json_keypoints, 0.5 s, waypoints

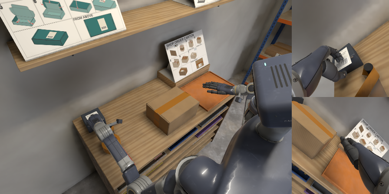R 367 -410 153, 31 5 -95, 94 17 31, 29, tips 56 104 74, 27 143 97, 4 153 102, -18 144 98, -40 124 84. L 712 262 82, 40 -2 -91, -91 7 -40, 37, tips 15 -21 124, 24 -73 125, 7 -73 125, -10 -40 66, -22 -39 60. Base. Camera 39 431 932, 55 -45 -70, -63 -78 0
{"right": {"points": [330.5, -415.8, 267.2, 344.2, -414.5, 145.4, 390.4, -406.2, 160.8], "thumb": [55.6, 103.9, 74.2], "index": [26.7, 143.2, 96.6], "middle": [4.5, 153.3, 102.0], "ring": [-17.9, 144.4, 97.7], "little": [-40.1, 123.8, 84.3]}, "left": {"points": [663.5, 265.5, 191.4, 686.1, 264.4, 70.2, 738.0, 260.6, 93.2], "thumb": [15.1, -21.0, 124.4], "index": [23.8, -72.9, 125.4], "middle": [6.6, -72.9, 124.9], "ring": [-10.1, -40.1, 66.3], "little": [-21.8, -38.9, 60.0]}, "base": [0.0, 0.0, 0.000]}

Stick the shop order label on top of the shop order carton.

{"right": {"points": [330.7, -415.6, 267.2, 344.6, -414.3, 145.5, 390.3, -406.1, 160.6], "thumb": [55.6, 103.9, 74.1], "index": [26.7, 143.3, 97.2], "middle": [4.6, 153.3, 101.9], "ring": [-17.9, 144.3, 97.9], "little": [-40.3, 125.0, 83.4]}, "left": {"points": [686.2, 264.1, 190.4, 708.9, 263.0, 69.1, 760.7, 259.2, 92.2], "thumb": [15.1, -20.7, 124.4], "index": [24.0, -72.5, 124.7], "middle": [6.6, -73.0, 124.9], "ring": [-10.2, -40.9, 65.9], "little": [-21.5, -38.9, 60.0]}, "base": [0.0, 0.1, 0.000]}
